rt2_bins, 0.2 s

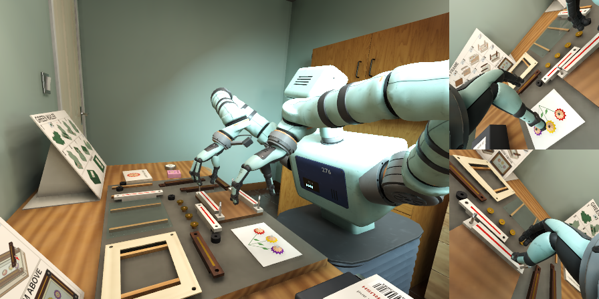R 501 -112 915, 1 1 -100, 100 1 1, 26, tips 13 20 104, 18 58 105, 3 58 105. L 460 81 943, -1 0 -100, -100 0 1, 81, tips 13 10 103, 18 -89 104, 3 -90 105. Base. Camera 727 467 1131, -43 -88 -19, -90 43 5

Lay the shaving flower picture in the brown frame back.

0 128 128 140 128 128 128 172 128 128 128 128 128 128 128 128 128 128 128 128 128 128 128 0 128 128 128 128 128 128 128 128 128 128 128 128
